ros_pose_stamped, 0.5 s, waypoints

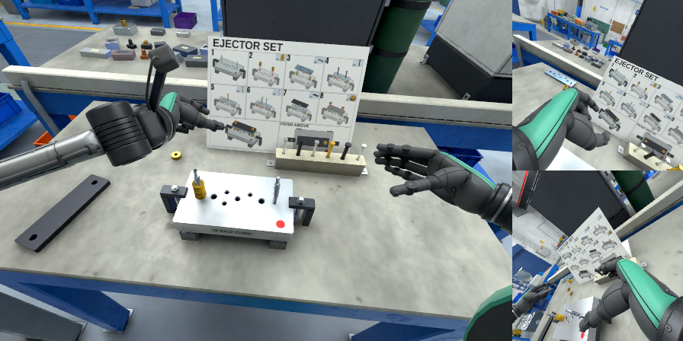R 355 -332 190, 43 88 -19, 88 -45 -13, 96, tips 15 -12 123, 21 106 124, 4 106 125, -13 107 122, -28 104 102. L 563 -47 194, 29 -76 -57, -93 -36 0, 29, tips 15 -16 125, 15 -77 125, 7 -43 74, -10 -40 66, -21 -39 60. Base. Head -15 39. Camera 143 -23 479, 65 -20 -73, -26 -97 4
right_pose: {position: {x: 0.3545, y: -0.3315, z: 0.1898}, orientation: {x: -0.680, y: -0.365, z: -0.515, w: 0.374}}
right_gripper: {position: 0.0960}
right_thumb: {thumb_x: 0.0149, thumb_y: -0.0120, thumb_z: 0.1231}
right_index: {index_x: 0.0211, index_y: 0.1056, index_z: 0.1242}
right_middle: {middle_x: 0.0039, middle_y: 0.1063, middle_z: 0.1253}
right_ring: {ring_x: -0.0126, ring_y: 0.1067, ring_z: 0.1216}
right_little: {little_x: -0.0282, little_y: 0.1043, little_z: 0.1022}
left_pose: {position: {x: 0.5632, y: -0.0475, z: 0.1936}, orientation: {x: 0.730, y: -0.504, z: 0.381, w: 0.261}}
left_gripper: {position: 0.0294}
left_thumb: {thumb_x: 0.0154, thumb_y: -0.0158, thumb_z: 0.1247}
left_index: {index_x: 0.0150, index_y: -0.0773, index_z: 0.1254}
left_middle: {middle_x: 0.0066, middle_y: -0.0432, middle_z: 0.0738}
left_ring: {ring_x: -0.0101, ring_y: -0.0403, ring_z: 0.0658}
left_little: {little_x: -0.0211, little_y: -0.0393, little_z: 0.0595}
base: {forward: 0.0000, left: 0.0000, turn_left: 0.000}
head: {pan: -0.261, tilt: 0.682}

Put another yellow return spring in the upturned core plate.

right_pose: {position: {x: 0.3550, y: -0.3310, z: 0.1899}, orientation: {x: -0.680, y: -0.365, z: -0.514, w: 0.374}}
left_pose: {position: {x: 0.7037, y: 0.0647, z: 0.1035}, orientation: {x: 0.806, y: -0.343, z: 0.445, w: 0.187}}
left_gripper: {position: 0.0292}
left_thumb: {thumb_x: 0.0154, thumb_y: -0.0159, thumb_z: 0.1247}
left_index: {index_x: 0.0149, index_y: -0.0768, index_z: 0.1254}
left_middle: {middle_x: 0.0066, middle_y: -0.0432, middle_z: 0.0739}
left_ring: {ring_x: -0.0102, ring_y: -0.0408, ring_z: 0.0656}
left_little: {little_x: -0.0215, little_y: -0.0393, little_z: 0.0588}
head: {pan: -0.261, tilt: 0.680}
